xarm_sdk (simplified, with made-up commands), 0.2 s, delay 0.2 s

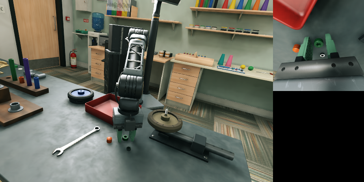R 513 -234 13, 0 -1 -100, 19 98 -1, 34. Base. Camera 905 -419 366, -82 43 -38, 42 90 11
arm.set_servo_cartesian([513.2, -233.7, 12.7, -179.7, 0.2, 169.0])
arm.set_gripper_position(304)
base.move(0.0, 0.0, 0.0)

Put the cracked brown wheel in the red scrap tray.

arm.set_servo_cartesian([513.2, -233.7, 51.6, -179.7, 0.2, 169.0])
arm.set_gripper_position(413)
